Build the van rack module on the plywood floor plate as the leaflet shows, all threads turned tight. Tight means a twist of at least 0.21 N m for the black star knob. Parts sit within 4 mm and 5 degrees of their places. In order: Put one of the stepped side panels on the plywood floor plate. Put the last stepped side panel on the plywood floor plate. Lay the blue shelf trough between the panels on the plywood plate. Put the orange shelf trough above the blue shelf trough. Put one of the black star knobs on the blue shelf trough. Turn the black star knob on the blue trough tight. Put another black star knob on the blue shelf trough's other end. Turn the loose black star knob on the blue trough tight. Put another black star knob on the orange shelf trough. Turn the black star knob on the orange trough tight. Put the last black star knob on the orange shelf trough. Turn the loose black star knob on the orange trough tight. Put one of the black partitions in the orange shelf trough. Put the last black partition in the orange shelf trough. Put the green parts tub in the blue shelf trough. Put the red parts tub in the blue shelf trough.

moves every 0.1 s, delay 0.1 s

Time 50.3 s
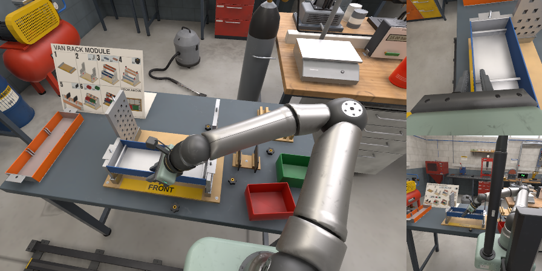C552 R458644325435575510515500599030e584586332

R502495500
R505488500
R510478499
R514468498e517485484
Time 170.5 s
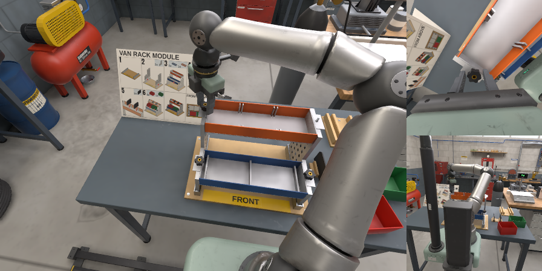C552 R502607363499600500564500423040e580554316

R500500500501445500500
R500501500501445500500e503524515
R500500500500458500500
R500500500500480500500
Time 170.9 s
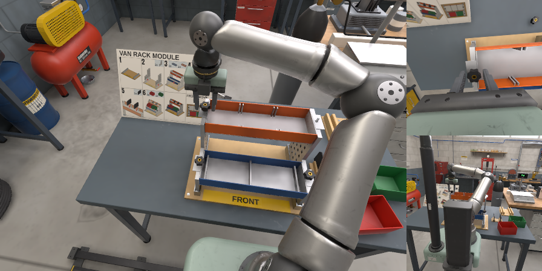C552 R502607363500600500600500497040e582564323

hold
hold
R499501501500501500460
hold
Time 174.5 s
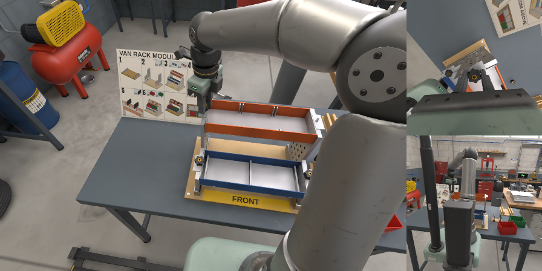C552 R502608363500600499555501584029e545524287

R500500500500500500511
hold
hold
hold
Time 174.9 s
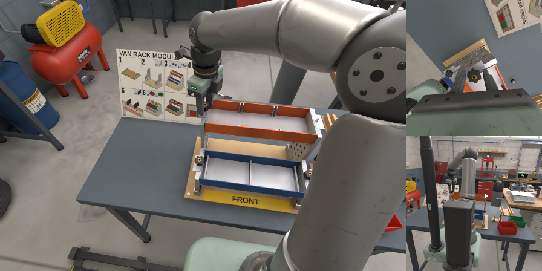C552 R502608363500600499555501583040e545524287

R500500500501496500500
R500500500501477500500
R500500499500456500500e509503505
R500500500499447500500
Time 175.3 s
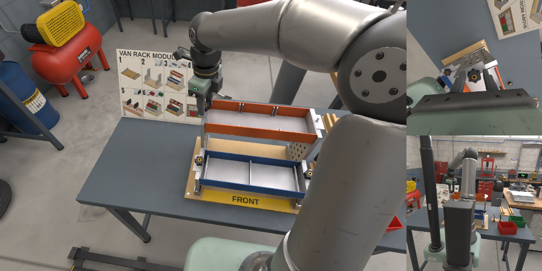C552 R502608363500600500542500591040e545524287

R500500500500445500500
R499500500500445500500e512504506
R500500500500445500500
R501500501500445500500e515506509
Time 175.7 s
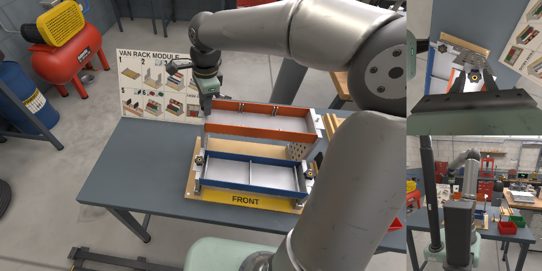C552 R502607363500600500462500592040e550526290

R500500500500445500500
R500500500500446500500
R500500500500446500500e518509512
R500500499500445500500
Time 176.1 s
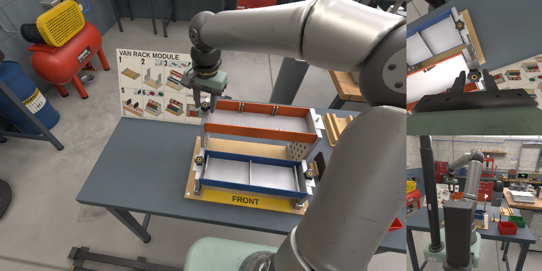C552 R502607363500600500406500534040e556528293

R501501500500445500500e520513515
R500501500500445500500
R500500500500445500500e519517517
R500500500500445500500
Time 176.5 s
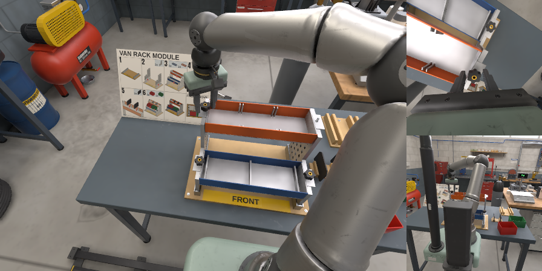C552 R502608363500600500412500453040e565534299

R500500500500446500500e518520519
R499500500500446500500
R500501500500445500500e515522519
R500501500500445500500
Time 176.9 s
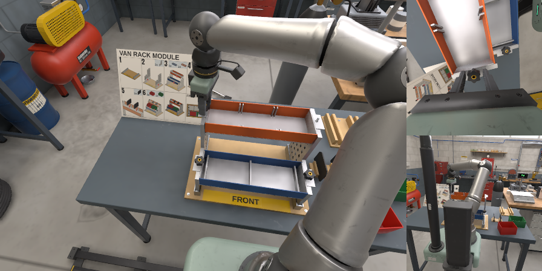C552 R502608363499600500476500403040e573542307

R500500500500446500500e512524518
R500500500500445500500
R500500500500445500500e509524517
R500500500500445500500
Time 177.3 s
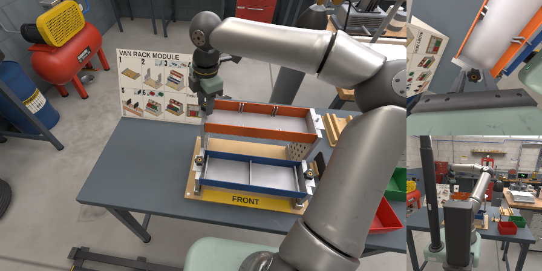C552 R502607363500600500556500417040e579553315

R500501500500446500500e505524516
R500501500501446500500
R500500500500449500500e503522514
R500500499500468500500
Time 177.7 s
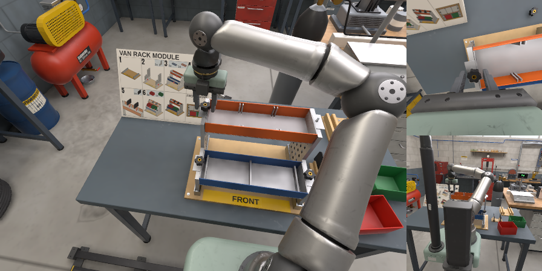C552 R502608363500600500599500486040e582563321

R499501500500489500500
R500500500
R500499500500500500460
R500500500
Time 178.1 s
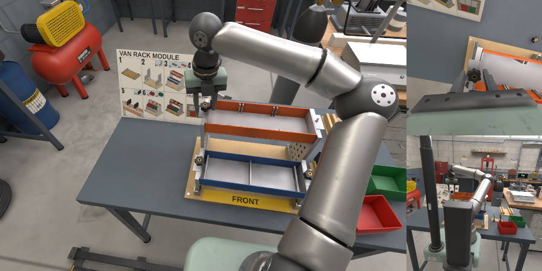C552 R502608363500600500599500515040e582567324

hold
hold
R500500500500504500500
R500500500500524500500
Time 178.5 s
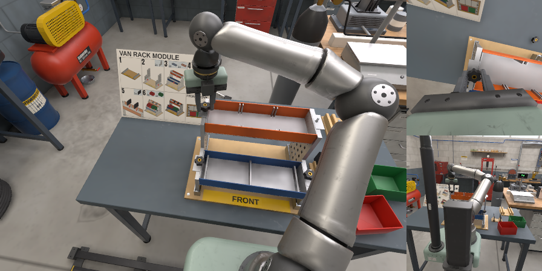C552 R502608363500600500599500514030e582567324

R500500500500544500500e497482489
R500500500500553500500
R500500500500555500500e495477485
R500500500500555500500
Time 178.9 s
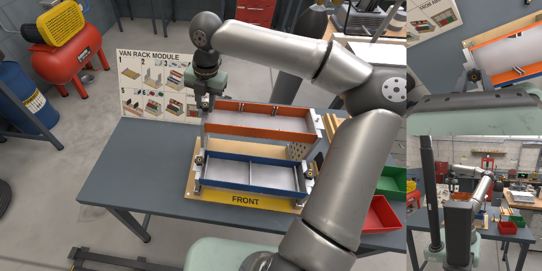C552 R502608363499600500587500451030e581560319

R500500500500555500500e491477484
R500500500500555500500
R500500500500555500500e488477483
R500500500500554500500
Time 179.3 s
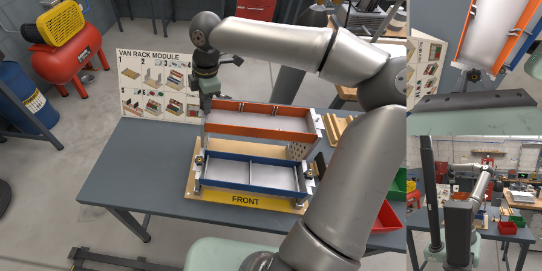C552 R502607363499600500521500402030e577549312

R500500500500554500500e485478483
R500500500500555500500
R500500499500555500500e482480483
R500500499500555500500
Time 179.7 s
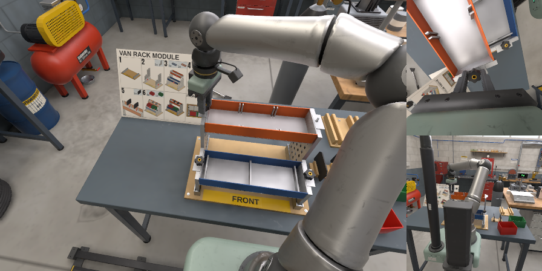C552 R502608363500600500442500419030e571539304

R500500499500555500500
R500500499500555500500e481486486
R500500499500554500500
R500500499500554500500
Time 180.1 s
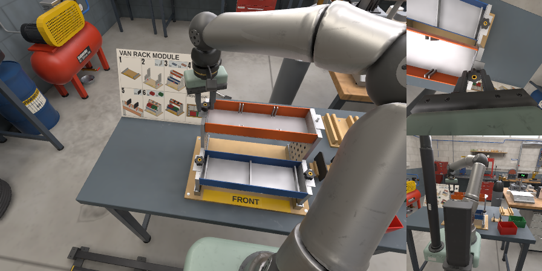C552 R502608363500600500401500489030e562532297

R500500499500555500500e482490489
R500500499500555500500
R500500499500554500500
R500500499500554500500
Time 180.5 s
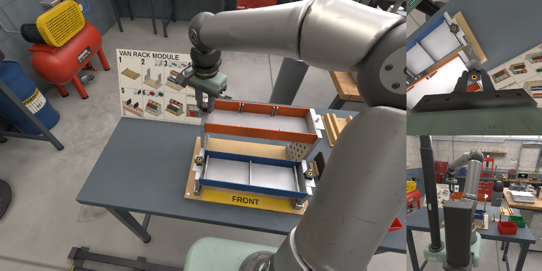C552 R502608363500600500425500566030e554527292

R500500499500555500500e488496494
R499500499500555500500
R500500500500555500500
R500500500500554500500
